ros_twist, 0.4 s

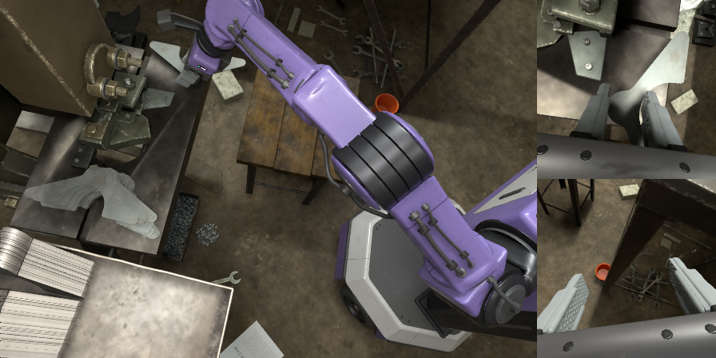R 449 -521 694, 47 53 -71, 88 -32 35, 94. L 688 401 702, 35 35 -87, 70 -71 0, 38. Camera 260 554 1339, 21 -24 -95, -56 -82 8

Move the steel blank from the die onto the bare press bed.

right_twist: {linear: {x: 0.000, y: 0.000, z: 0.000}, angular: {x: 0.00, y: 0.00, z: 0.00}}
right_gripper: {position: 0.094}
left_twist: {linear: {x: 0.062, y: 0.071, z: -0.039}, angular: {x: 0.00, y: 0.00, z: 0.00}}
left_gripper: {position: 0.000}
